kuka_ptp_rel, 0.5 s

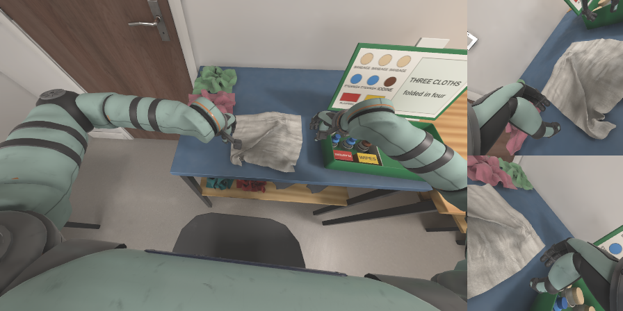R joints 37 62 -32 125 69 -93 80, 475 -232 904, 0 0 -100, 99 11 0, 34, tips 13 16 104, 18 63 105, 3 62 105. L joints 73 48 -70 129 72 -103 114, 426 58 919, 0 0 -100, -97 24 0, 33, tips 13 -17 104, 18 -63 105, 3 -63 105. Torso joints 236. Base. Head 6 54. Camera 132 7 1341, 46 6 -88, 10 -99 -1

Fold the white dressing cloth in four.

R: PTP_REL {A1 0.64, A2 -7.36, A3 -5.48, A4 -2.60, A5 -6.90, A6 -5.26, A7 8.85}
R: GRIP(25.1)
R: SET_thumb({thumb_x 0.0, thumb_y 7.9, thumb_z -1.0})
R: SET_index({index_x -0.1, index_y -5.1, index_z -1.0})
R: SET_middle({middle_x 0.1, middle_y -2.9, middle_z -1.1})
L: PTP_REL {A1 -1.36, A2 -8.58, A3 -4.45, A4 -11.30, A5 -2.47, A6 -5.40, A7 13.04}
L: GRIP(27.3)
L: SET_thumb({thumb_x -0.2, thumb_y -5.3, thumb_z -0.9})
L: SET_index({index_x 0.0, index_y 4.3, index_z -0.1})
L: SET_middle({middle_x 0.0, middle_y 2.8, middle_z -0.3})
